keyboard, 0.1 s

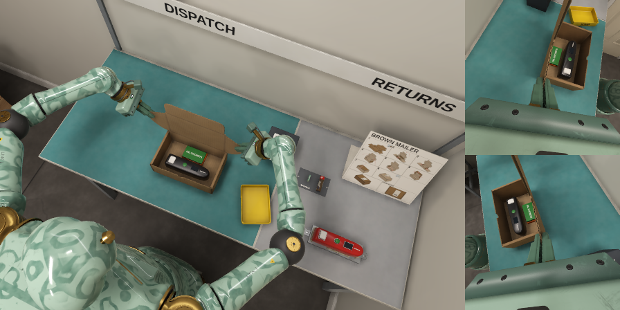R 74 1049 452, -55 77 33, 50 -1 87, 2. L -245 1049 578, 62 77 -15, -26 2 -96, 2. Base. Camera 1235, 4 93 37, 100 -5 0

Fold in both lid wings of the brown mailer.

R> a3 s4 e4 x2 L> a1 s4 i1 q5 x2
